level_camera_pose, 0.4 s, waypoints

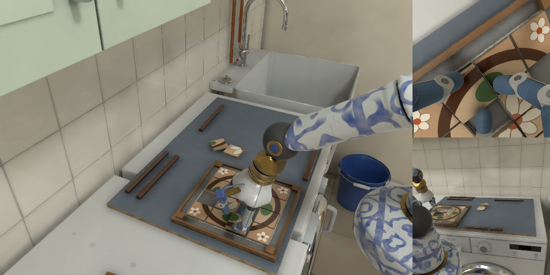R 79 596 570, -29 95 14, -1 -15 99, 39, tips 0 -29 147, 19 11 145, -25 18 147. Base. Camera 651, 1 55 83, 100 -2 0
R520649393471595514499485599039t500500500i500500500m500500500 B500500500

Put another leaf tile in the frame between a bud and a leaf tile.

R520651393472595514499485599024t500506498m506492497
